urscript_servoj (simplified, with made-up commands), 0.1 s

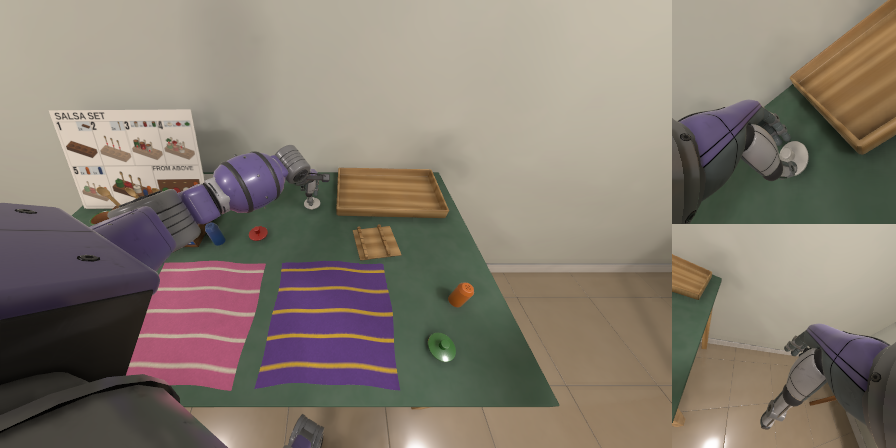R joints 79 90 -41 106 -96 71 -163, 458 -440 313, 0 0 -100, 100 0 0, 96, tips 15 -12 123, 21 106 124, 4 106 125, -13 107 122. L joints 63 48 -46 76 33 -59 48, 602 377 36, 1 0 -100, -92 -39 0, 34, tips 15 -23 124, 24 -71 125, 6 -72 125, -10 -40 66. Torso joints 469. Base. Head 28 48. Camera 137 37 536, 59 31 -74, 47 -88 0
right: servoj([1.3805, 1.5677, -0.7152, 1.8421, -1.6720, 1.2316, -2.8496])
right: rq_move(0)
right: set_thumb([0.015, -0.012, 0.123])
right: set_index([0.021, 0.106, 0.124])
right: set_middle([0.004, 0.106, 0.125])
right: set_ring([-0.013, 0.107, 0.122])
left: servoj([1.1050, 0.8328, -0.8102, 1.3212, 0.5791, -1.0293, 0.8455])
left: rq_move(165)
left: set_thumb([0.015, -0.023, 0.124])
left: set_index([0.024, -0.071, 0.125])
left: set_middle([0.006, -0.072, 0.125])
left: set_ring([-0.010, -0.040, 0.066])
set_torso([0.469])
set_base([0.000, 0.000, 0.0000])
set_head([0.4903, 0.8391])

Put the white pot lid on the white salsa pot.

left: servoj([1.0991, 0.8270, -0.8112, 1.3106, 0.5721, -1.0175, 0.8473])
left: rq_move(176)
left: set_thumb([0.015, -0.026, 0.124])
left: set_index([0.024, -0.068, 0.125])
left: set_middle([0.006, -0.070, 0.125])
left: set_ring([-0.010, -0.041, 0.066])
set_base([0.000, 0.000, -0.0001])
